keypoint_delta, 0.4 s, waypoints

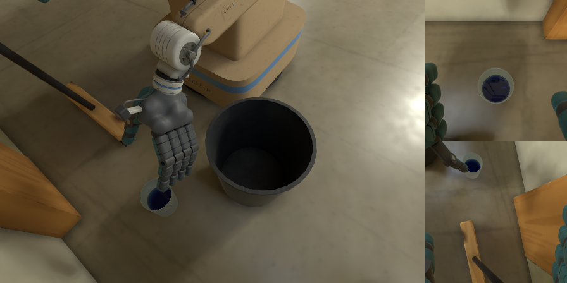R -432 228 427, 8 92 -40, -77 -19 -60, 156, tips 0 -96 181, 43 93 184, 14 93 184, -14 93 184, -43 93 184. L -185 520 247, -36 82 -45, -78 0 62, 144, tips 0 87 180, 43 -83 184, 14 -83 184, -14 -83 184, -43 -83 184. Camera 833, -6 88 47, 100 7 0

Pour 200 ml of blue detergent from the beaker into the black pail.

R500538500500501500500501500 L501538500497500503504500498t500499499i500500500m500500500r500500500l500500500
